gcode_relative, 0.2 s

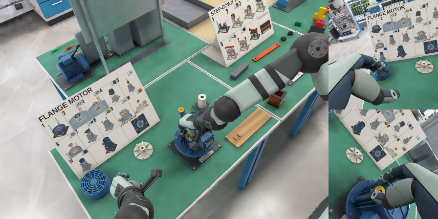R 529 -17 184, 0 1 -100, 100 4 0, 14, tips 19 28 103, 20 53 104, 4 56 105, -8 36 47. L 503 227 228, 22 -46 -86, -90 -43 0, 38, tips 13 -14 104, 20 -65 106, 5 -65 106, -8 -34 56. Base. Camera 179 297 902, 53 -35 -77, -64 -76 -10

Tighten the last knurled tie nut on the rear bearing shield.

T1 G91 G1 X0.1 Y-0.4 Z2.1 A-0.1 B-0.2 C6.8 S19.7
T1 M100 (thumb) -2.1 -4.5 0.8
T1 M100 (index) 0.1 1.8 0.1
T1 M100 (middle) 0.0 1.9 0.5
T2 G91 G1 X0.0 Y-0.3 Z0.1 A0.0 B0.0 C0.0 S38.2
